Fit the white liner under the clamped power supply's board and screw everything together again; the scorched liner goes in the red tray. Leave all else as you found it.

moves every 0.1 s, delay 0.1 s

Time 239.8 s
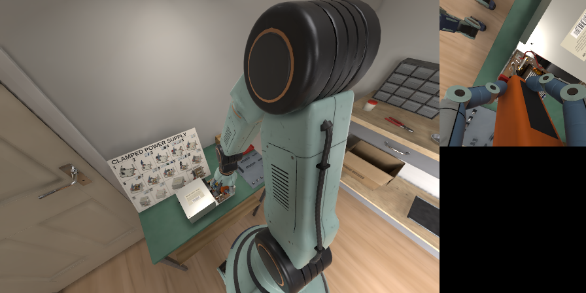C547 R503656330496600503444496583034t500484644i524513645m472516645e520515295

R500508500
hold
hold
hold
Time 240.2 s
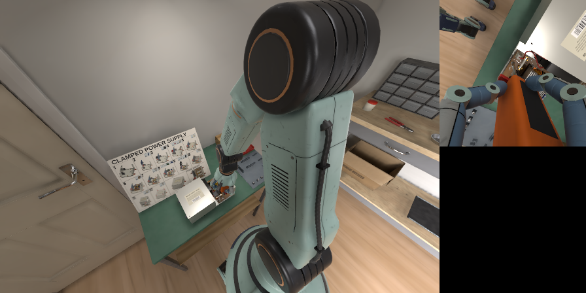C547 R503656330496600503444496583034t500484644i524513645m472516645e520515295

hold
R500508500
hold
hold
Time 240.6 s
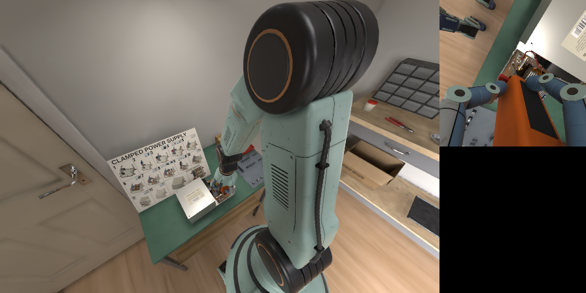C547 R503656330496600503444496583034t500484644i524513645m472516645e520515296

hold
R499508500
hold
R500507499
